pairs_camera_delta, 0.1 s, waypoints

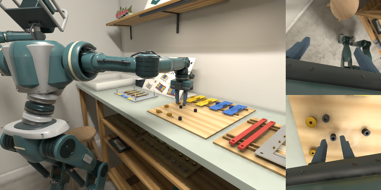R 209 38 867, 3 96 27, 77 15 -62, 33. L -735 -224 1197, 3 96 28, 96 5 -29, 110. Base. Camera 327, -3 -96 -28

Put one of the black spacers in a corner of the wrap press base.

R: position x=+0 y=+11 z=+3 rotation rx=+0.3 ry=+0.7 rz=+0.0 | L: position x=+0 y=+0 z=+0 | base forward=+0 left=+0 turn_left=+0.0
